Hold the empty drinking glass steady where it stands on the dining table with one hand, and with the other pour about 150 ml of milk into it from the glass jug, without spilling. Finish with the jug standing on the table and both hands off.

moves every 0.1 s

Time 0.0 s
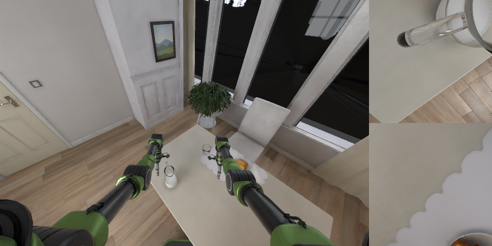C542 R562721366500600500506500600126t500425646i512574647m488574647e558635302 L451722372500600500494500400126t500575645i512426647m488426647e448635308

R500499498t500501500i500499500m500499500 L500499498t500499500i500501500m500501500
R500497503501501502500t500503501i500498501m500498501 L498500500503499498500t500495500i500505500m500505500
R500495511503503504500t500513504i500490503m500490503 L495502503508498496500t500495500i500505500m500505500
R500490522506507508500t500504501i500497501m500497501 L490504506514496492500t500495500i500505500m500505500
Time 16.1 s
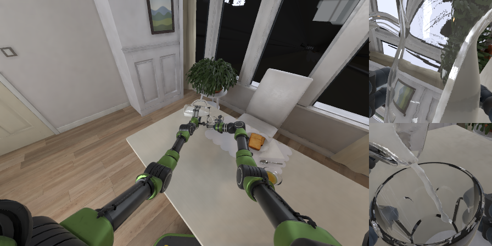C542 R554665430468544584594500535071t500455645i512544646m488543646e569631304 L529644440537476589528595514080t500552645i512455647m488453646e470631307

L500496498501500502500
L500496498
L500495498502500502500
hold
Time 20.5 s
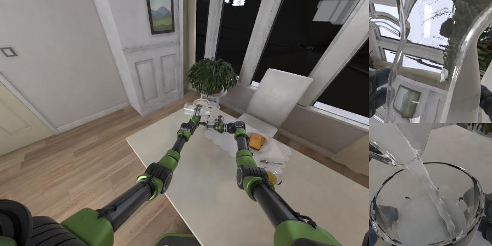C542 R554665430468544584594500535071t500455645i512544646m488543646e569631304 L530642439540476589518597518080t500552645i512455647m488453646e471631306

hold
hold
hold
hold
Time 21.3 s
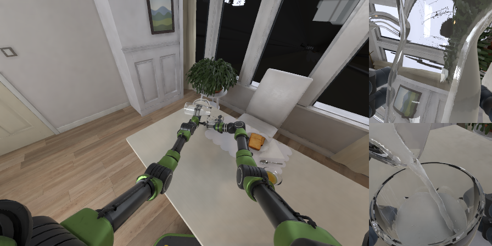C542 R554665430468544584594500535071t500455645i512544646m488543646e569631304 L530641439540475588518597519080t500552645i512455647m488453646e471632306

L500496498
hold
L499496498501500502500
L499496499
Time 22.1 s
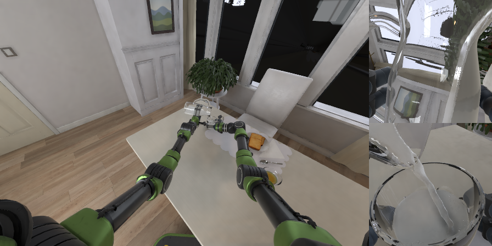C542 R554665430468544584594500535071t500455645i512544646m488543646e569631304 L530641439540475588516597520080t500552645i512455647m488453646e471632306

L498500499499500497500
L497504499497500493500
L495509500494500487500
L495511500493500484500
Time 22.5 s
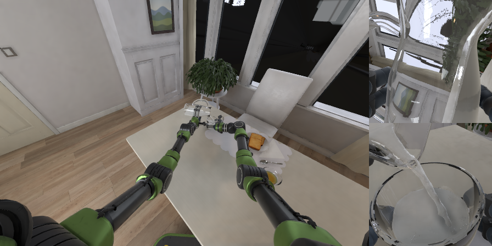C542 R554665430468544584594500535071t500455645i512544646m488543646e569631305 L529643439538476589525596515080t500552645i512455647m488453646e471631306

L495511501492500481500
L496508500492500481500
L497500500491500480500
L497491499491500481500
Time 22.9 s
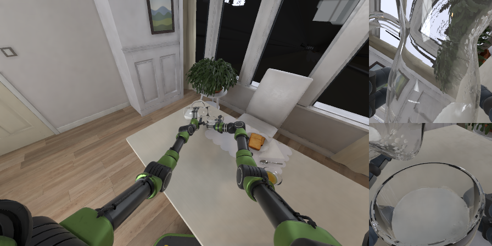C542 R554665430468544584594500535071t500455645i512544646m488543646e569631304 L528647440532477592546588506080t500552645i512455647m488453646e470631307

L493485498492500482500
L487484496493501483500
L480484489492502483500
L475484482492502482500
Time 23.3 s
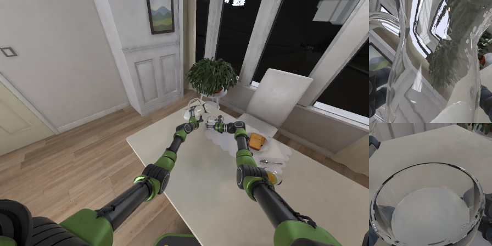C542 R554665430468544584593500535071t500455645i512544646m488543646e569631304 L524643439529480594564577497080t500552645i512455647m488453647e468633306

L472483472491503481500
L470484465491504481500
L468484458491506480500
L467486454491507481500
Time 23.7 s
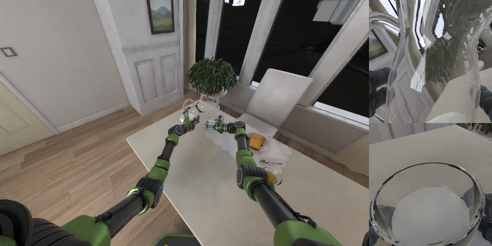C542 R554665430468544584593500535071t500455645i512544646m488543646e569631305 L514639428529485595579560485080t500552645i512455647m488453647e461643296

L466487449490508481500
L465489446490509481500
L465490442489509482500
L464492440489509483500
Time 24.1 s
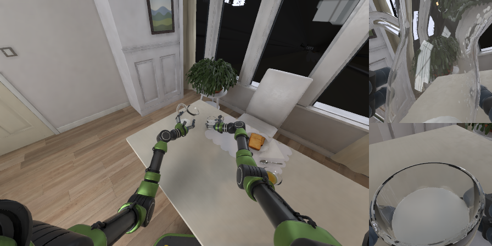C542 R554665430468544584593500536071t500455645i512544646m488543646e569631305 L503636411535491593588539471080t500551645i512455647m488453647e453653283

L464493438489510484500
L464496437490510484500
L464498437490510485500
L465501437490510487500
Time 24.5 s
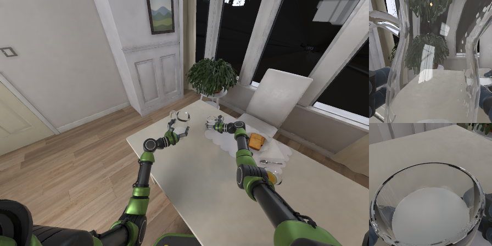C542 R554665430468544584593500536071t500455645i512544646m488543646e569630305 L492635391544496590589518458080t500551645i512455647m488453647e446659267

L466504437490510488500
L467507438491510490500
L470512443493509492500
L474515450495508494500
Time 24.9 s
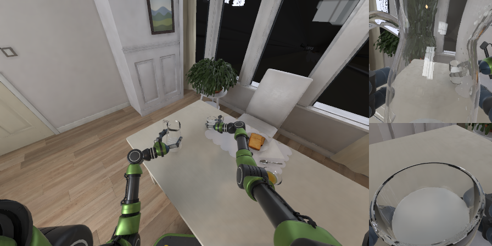C542 R554665430468544584593500536071t500455645i512544646m488543646e570630305 L481638372553500585585504447080t500551645i512455647m488453647e444662252

L480519460497507497500
L485520470499505498500
L491519481
L495516489500502500500
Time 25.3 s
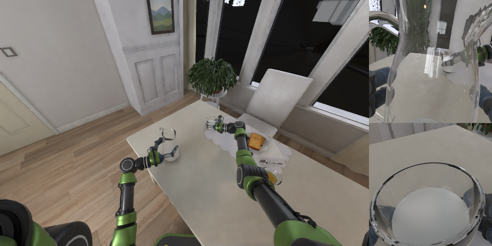C542 R554665430468544584593500536071t500455645i512544646m488543646e570630305 L477644363557500582582501443080t500551645i512455647m488453647e444662244

L497512494
L499508497
hold
hold
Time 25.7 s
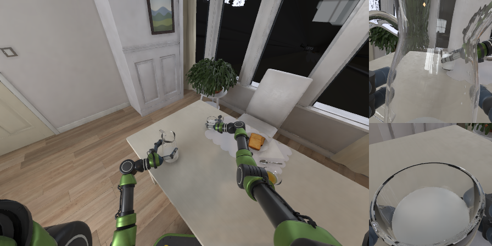C542 R554665430468544584593499535071t500455645i512544646m488543646e570630306 L476647362558500581581501442080t500551645i512455647m488452647e444662243

L500501499
hold
hold
R500498498t500506500i500495500m500495500 L500502498500500499500t500483499i500512499m500513499
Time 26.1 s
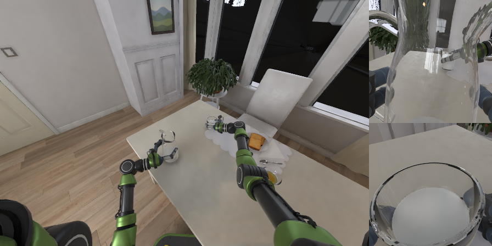C542 R554665430468544584593499535071t500455645i512544646m488543646e570630306 L476647362558500581581500442080t500551645i512454647m488452647e444662243

Rt500501500i500500501m500500501 Lt500499500i500500501m500500501
R501498497t500499500i500502500m500501500 L499502497t500501500i500499500m500499500
R501497496t500497500i500502500m500502500 L498502496t500503500i500498500m500498500
R503495493t500496500i500503500m500503500 L496502493t500504500i500497500m500497500
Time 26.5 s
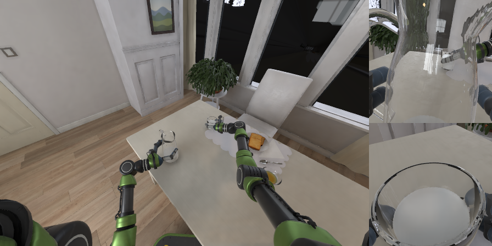C542 R554665430468544584593500535075t500453645i512547647m488545647e570631305 L476648361558499581581500442086t500553645i512451647m488449647e444662242

R504492487t500492500i500507500m500508500 L493500489t500507500i500491500m500493500
R508486477t500489500i500512500m500511500 L487498480t500507501i500488500m500491500
R511480468t500492500i500508500 L481496473t500504501i500492500m500494500
R514472462 L477492467
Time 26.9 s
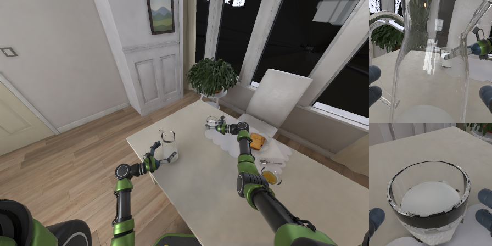C542 R557660423469544584594499535096t500443645i512557647m488555647e570637299 L471648355558500581581500442103t500561645i512441647m488441647e445662238

R515466460 L476487465
R513466464500500501500 L478484469
R511469471 L483484475
R506479482 L489488484
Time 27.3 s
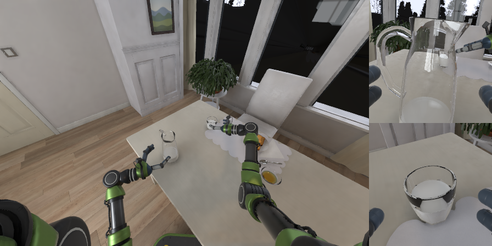C542 R561650412469544584594500535097t500442645i512557647m488556647e570644291 L465643346558500582582500442102t500560646i512441647m488441647e448661232

R503488491
L498497497
hold
hold
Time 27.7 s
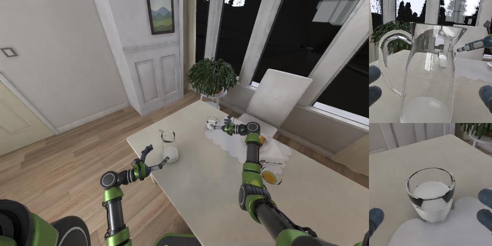C542 R561648411468544584594500535097t500442645i512557647m488556647e571644290 L464642345558500581581500442102t500560646i512441647m488441647e449661231

hold
hold
hold
hold
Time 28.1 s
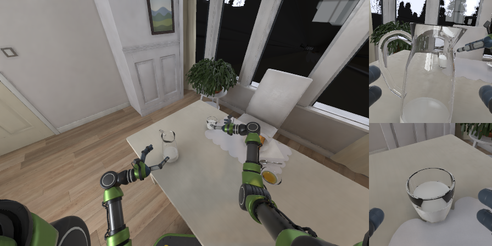C542 R561648411468544584594500535097t500442645i512557647m488556647e571644290 L464642345558500581581500442102t500560646i512441647m488441647e449661231

hold
hold
hold
hold
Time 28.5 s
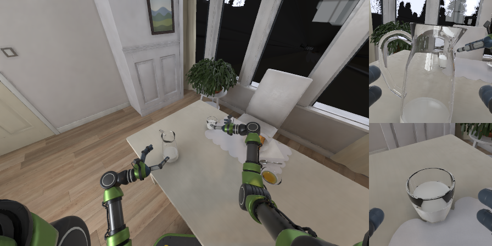C542 R561648411468544584594500535097t500442645i512557647m488556647e571644290 L464642345558500581581500442102t500560646i512441647m488441647e449661231

hold
hold
hold
hold
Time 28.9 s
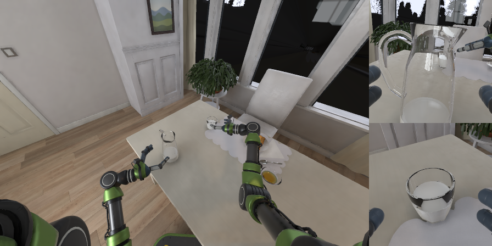C542 R561648411468544584594500535097t500442645i512557647m488556647e571644290 L464642345558500581581500442102t500560646i512441647m488441647e449661231

hold
hold
hold
hold
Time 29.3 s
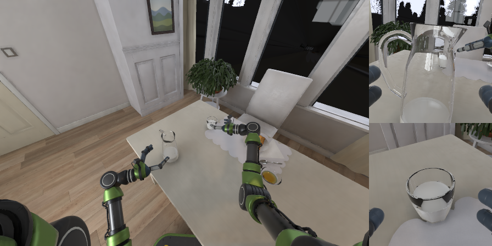C542 R561648411468544584594500535097t500442645i512557647m488556647e571644290 L464642345558500581581500442102t500560646i512441647m488441647e449661231

done
